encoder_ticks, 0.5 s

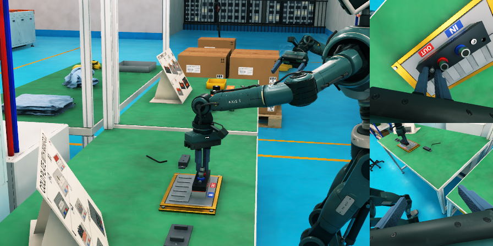R joints -16 65 30 121 -64 75 -49, 365 -287 270, 29 77 -57, 94 -35 0, 110. L joints 58 71 -70 72 84 -77 -36, 446 536 72, 0 -1 -100, 58 81 -1, 15. Torso joints 431. Base. Camera -86 1964 626, 37 -89 -26, -92 -39 2
1860,2784,2389,3424,1319,2900,1490,110,2711,2855,1249,2863,3005,1170,1637,15,431,0,0,2048

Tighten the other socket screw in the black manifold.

1859,2783,2388,3424,1318,2900,1489,110,2724,2852,1231,2851,3013,1172,1850,15,432,0,0,2048
